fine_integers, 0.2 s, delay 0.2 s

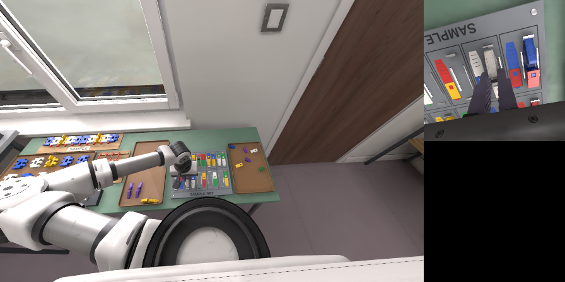R 544 92 44, 0 0 -100, 0 100 0, 11. Base. Camera 245 -5 719, 61 -4 -79, -6 -100 0
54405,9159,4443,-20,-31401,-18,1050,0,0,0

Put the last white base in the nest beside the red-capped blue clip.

54423,9163,2833,-19,-31375,-12,0,3,4,1
